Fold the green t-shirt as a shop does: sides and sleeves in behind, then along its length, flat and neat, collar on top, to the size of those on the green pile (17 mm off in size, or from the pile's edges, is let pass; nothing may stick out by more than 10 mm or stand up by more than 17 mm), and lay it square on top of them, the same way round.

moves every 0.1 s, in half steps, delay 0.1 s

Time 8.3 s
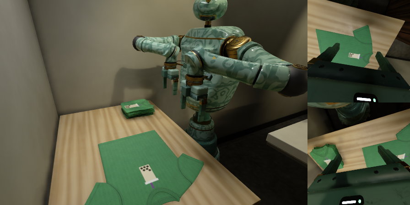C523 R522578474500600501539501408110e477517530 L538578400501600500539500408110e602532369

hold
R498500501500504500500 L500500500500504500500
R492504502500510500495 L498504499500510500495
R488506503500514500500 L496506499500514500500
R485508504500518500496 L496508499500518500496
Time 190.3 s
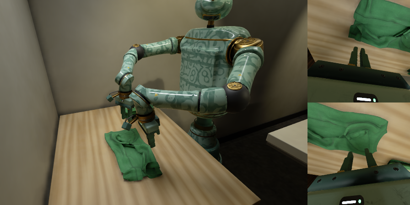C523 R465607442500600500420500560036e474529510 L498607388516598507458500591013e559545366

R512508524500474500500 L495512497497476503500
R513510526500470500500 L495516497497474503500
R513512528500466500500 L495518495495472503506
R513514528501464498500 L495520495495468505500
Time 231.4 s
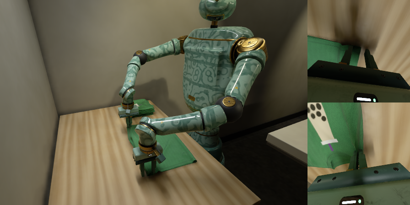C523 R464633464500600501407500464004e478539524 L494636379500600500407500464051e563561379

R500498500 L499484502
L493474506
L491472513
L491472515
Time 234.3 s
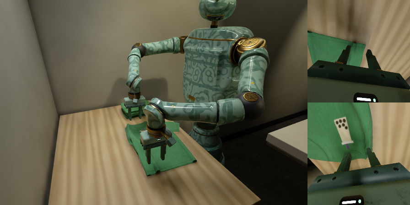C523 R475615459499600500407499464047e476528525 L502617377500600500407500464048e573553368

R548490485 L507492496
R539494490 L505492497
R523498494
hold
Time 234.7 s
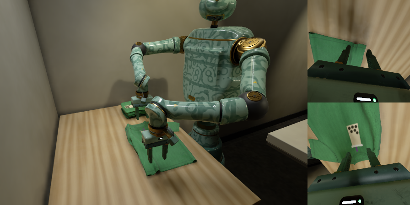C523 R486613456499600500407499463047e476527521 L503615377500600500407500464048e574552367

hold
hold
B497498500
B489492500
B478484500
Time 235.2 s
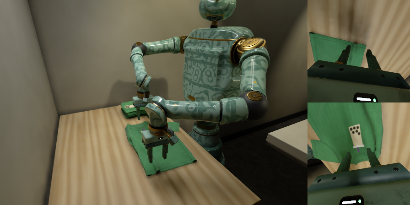C523 R486613456500600500407500464047e477527521 L504616377501600500407501464048e575552367

B469477500
R503496505498500501500 B464474500
B465474500
B470478500
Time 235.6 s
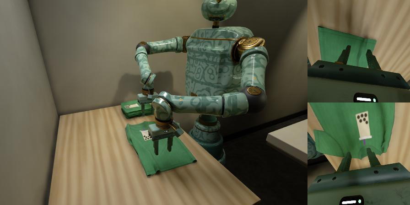C523 R493613469500600500407500464047e483527534 L511615390500600500407500464048e581552380

R499500498 B479485500
hold
hold
hold
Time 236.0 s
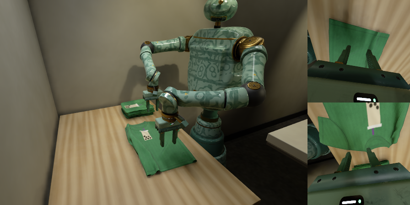C523 R499613479500600499407499464047e489527544 L516615400500600500407500464048e587552389

L500500500
hold
hold
hold
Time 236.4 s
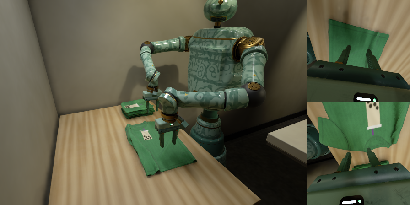C523 R498613479500600499407500464047e489527544 L516615400500600500407500464048e587552389

hold
hold
R502500501 L502500501
R505506503 L512506499
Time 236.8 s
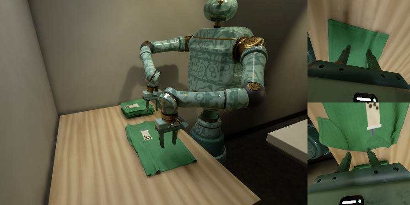C523 R498613479500600500407500464047e489527544 L516615399500600500407500464048e587552389

R507516504 L522514498
R510526506 L534520497
R512532507 L540526496
R513538509 L540534496
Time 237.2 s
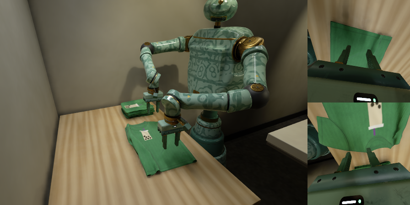C523 R499616479500600500407500464047e489529544 L520618399500600500407500463048e590553388

R512542507 L538538496
R510544506 L534540497
R508542506 L528540497
R505538505 L520536497
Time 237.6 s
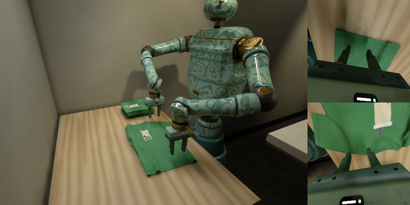C523 R502625480500600500407500464047e490534543 L528626398501600500407500463048e597555387

R503534503500500500500 L514532498
R502528501 L508526498
R502520501 L504520501
R502510501 L501510502
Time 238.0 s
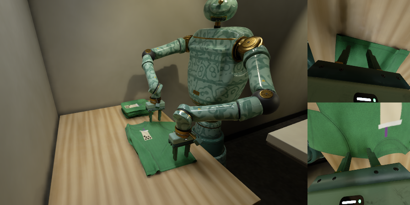C523 R502633481500600500407500464047e491540542 L531633397501600500407501464048e599558388

hold
hold
hold
R500502500 L500502500
R500508500 L500506500
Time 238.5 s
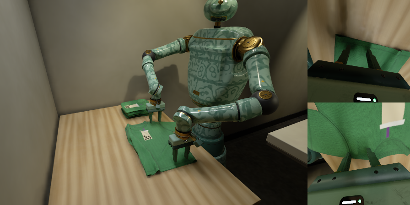C523 R503634481500600500407500464047e491540542 L531634398501600500407500464048e599559388

R500512500 L500510500
R500512500 L500512500
R500512500 L501512502
R502514501 L501512502
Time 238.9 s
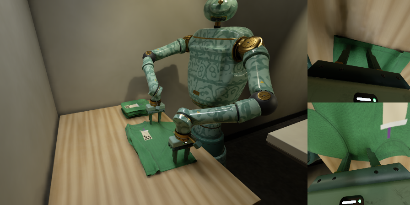C523 R502636481500600500407500464047e492542542 L531637398501600500407501464048e599559389

R502512501 L502510499
R500508500 L502506499
R500508500 L502506499
hold
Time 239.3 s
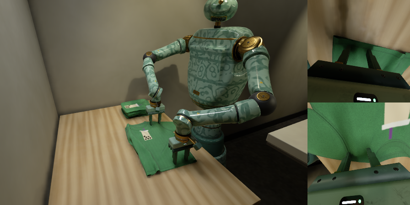C523 R503638481500600500407500464047e492543541 L531638398500600500407500464048e598560390

hold
R500506500
hold
L500504500
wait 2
R500504500
R500504500500500500500
R500506500500500500494 L499504498500500500493
R498506499
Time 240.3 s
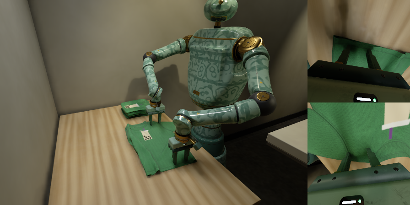C523 R503638481500600500407500464044e492543541 L531638398501600500407501464048e598560390

R496506499500500500496 L497506497500500500490
R494506500 L495504497
R493506498500500500494 L493504498500500500494
R491506498 L493506498
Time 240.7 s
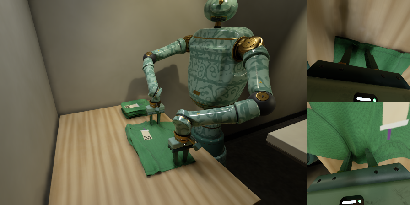C523 R502638481501600500407500464032e493543541 L530638397501600500407501464032e598560390

R493506498501500502496 L493506498500500500496
R491506498 L493504498
R491504498500500500495 L495504497500500500495
R491506498 L495506497
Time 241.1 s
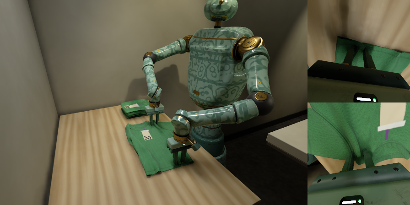C523 R501638480500600500407500464023e493543541 L529638397501600500407501464023e597561390

R494506500500500500496 L495506497500500500495
R494506500 L493504498
R492506500500500500495 L495504497500500500495
R491506498 L495506497
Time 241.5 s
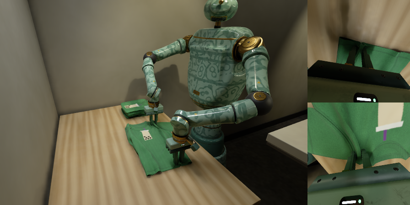C523 R500638480501600500407500463014e493543541 L528638397501600500407501464014e596561391

R491506498501500502496 L495506497500500500496
L493506498
R491506498500500500495 L493506498500500500495
R491506498500500500495 L493506498500500500495
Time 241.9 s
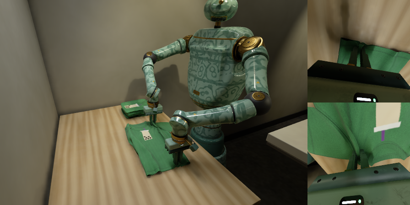C523 R499638480500600500407500463004e493543540 L527638396500600501407501464004e595561391

hold
L498504499
R496506499
R496506501500500500490
R496506501 L500506500
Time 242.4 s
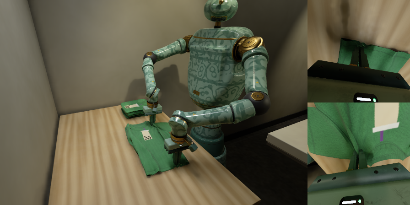C523 R498638479500600500407500463004e493543540 L526638396501600501407501464004e594561391

hold
hold
hold
R496496501 L500496500
R496486501 L499484498
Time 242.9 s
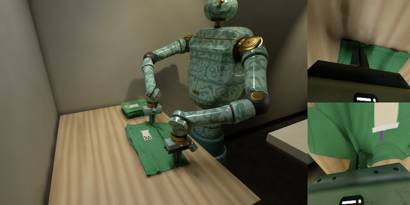C523 R498637479501600500407500463004e493543540 L526638396501600501407501464004e594561391

R496476499 L498472499
R498466499 L498460501
R498462499 L498454501
R493458498 L496450499
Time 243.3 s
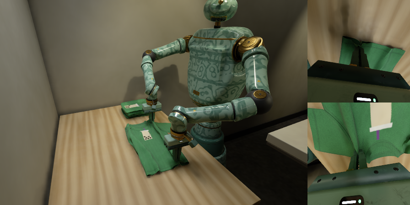C523 R497632479500600500407500463004e492540541 L525632396500600501407500464004e595559390

R491454498 L491446498
R489450497 L491442496
R488448495 L488438495498500501500
R484448494 L486436495
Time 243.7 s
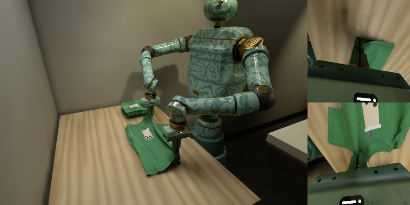C523 R495623478500600500407500463004e490534542 L524621395500600500407500463004e595554387

R480448493 L482434494
R478450493500502500500 L478434493
R475450490 L473434492
R472452489 L473436492
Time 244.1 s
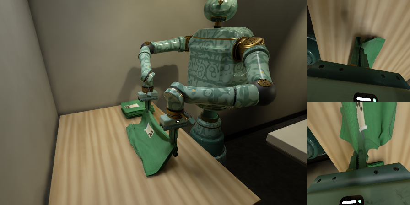C523 R490611476500600500407500464004e489526543 L519605393500600500407500464004e591547385

R470456487 L471438491
R468458488 L466442490
R466462488501500502500 L464444489
R463466487 L464448489
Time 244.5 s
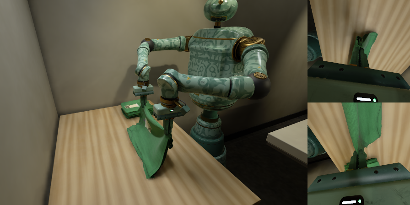C523 R484603474500600500407500464004e489522542 L513594391500600500407500463004e586542386

R463470487 L464452489
R463472487 L464456489
R466476488 L466462488
R468480490 L466466490
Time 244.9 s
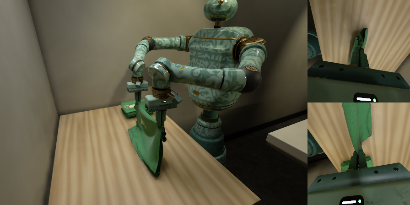C523 R477597471500600500407500464004e490519539 L505585389500600500407500464004e578537388

R471484491 L471470491
R475486492 L473474492
R480488493 L480480493
R484492494 L483486496
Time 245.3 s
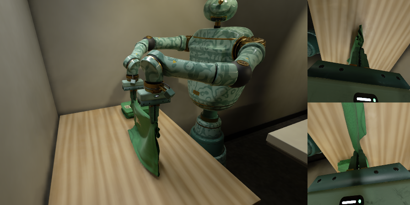C523 R471594469500600500407500464004e491518536 L499579387500600500407500463004e571533392

R491496496 L491490496
hold
L502498499
hold
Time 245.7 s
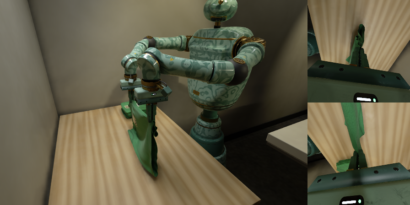C523 R469593468500600500407500464004e491518535 L497578386500600500407500464004e569532393

hold
hold
hold
hold
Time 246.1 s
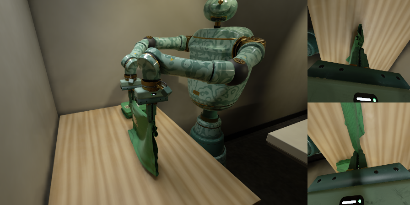C523 R469593468500600500407500464004e491518535 L497578386500600500407500463004e569532393

hold
hold
hold
hold
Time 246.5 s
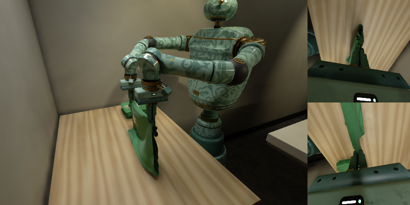C523 R469593468500600500407500464004e491518535 L497578386500600500407500463004e569532393

hold
hold
hold
hold
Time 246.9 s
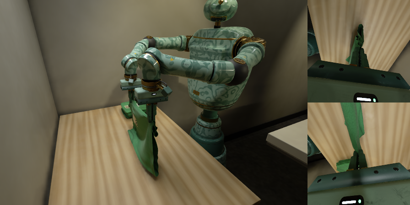C523 R469593468500600500407500464004e491518535 L497578386500600500407500463004e569532393

hold
hold
hold
R493498498499500504500 L491502496499500502500
R484500494498500507500 L479508491496500507500
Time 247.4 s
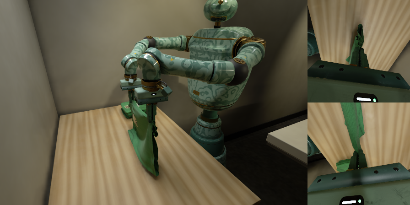C523 R469593468500600500407500464004e491518534 L497578386500600500407500463004e568532394

R473502491497500511500 L469516485495500512500
R468504488495500514500 L464520482494500516500
R463502487492500519500 L461526479494500518500
R461502485492500519500 L461534477492500519500
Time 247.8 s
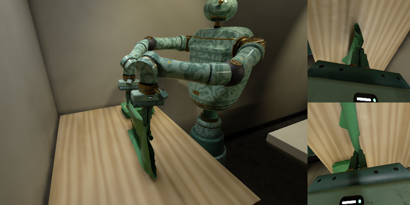C523 R464594466493600498407493464004e492519533 L491581383493600497407492464004e567534395

R461502485492500519500 L464536480492500519500
R463502485494500516500 L468536481492500519500
R470500489495500514500 L477532483494500516500
R480500493497500511500 L484526488495502512500
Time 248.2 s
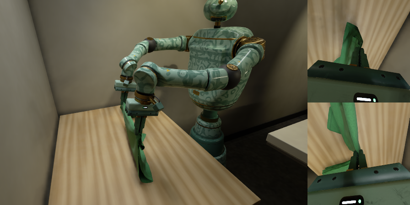C523 R455595463480598492409479465004e493521531 L483589379480598492409478464004e566539397

R489500497
L498502499499500502500
hold
hold
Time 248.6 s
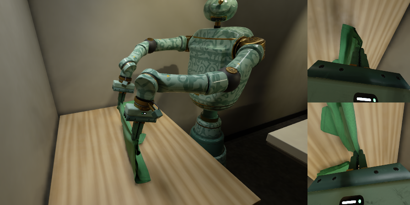C523 R453595462476597491410475465004e493521531 L482592377476597490410474465004e566540398

R502498499499500502500
hold
R501498502
hold
